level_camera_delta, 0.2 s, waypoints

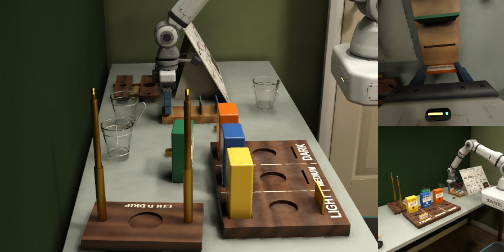R -70 642 1670, -1 100 0, 5 0 -100, 70. Base. Camera 685, 0 39 92, 100 1 0

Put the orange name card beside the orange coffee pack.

R500500500500500500495
